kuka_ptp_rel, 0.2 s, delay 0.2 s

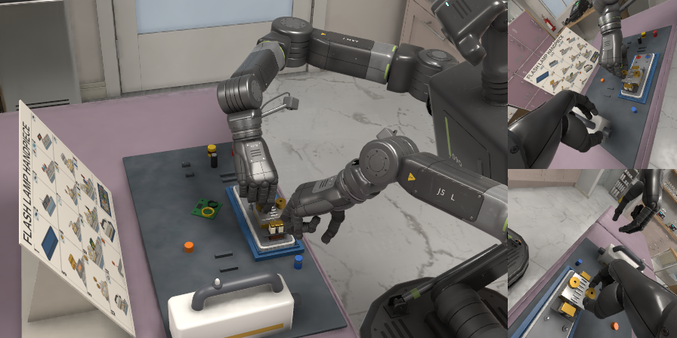R joints 114 40 -89 93 118 -66 -41, 544 -88 99, -1 -1 -100, 0 100 -1, 10, tips 15 29 124, 15 63 125, 7 45 63, -10 43 56, -22 42 51. L joints 145 46 -110 115 97 -53 31, 524 105 182, 0 0 -100, -78 63 0, 30, tips 15 -24 124, 24 -69 125, 7 -69 125, -10 -40 66, -22 -39 59. Torso joints 94. Camera 922 867 950, -28 -75 -60, -94 33 3

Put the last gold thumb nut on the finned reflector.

R: PTP_REL {A1 0.01, A2 0.08, A3 0.02, A4 0.04, A5 0.02, A6 -0.04, A7 -0.03}
R: GRIP(15.1)
R: SET_thumb({thumb_x 0.0, thumb_y -2.8, thumb_z 0.0})
R: SET_index({index_x 0.0, index_y 1.2, index_z 0.0})
R: SET_middle({middle_x 0.1, middle_y -0.1, middle_z 1.6})
R: SET_ring({ring_x 0.1, ring_y 0.0, ring_z 1.5})
L: GRIP(30.3)
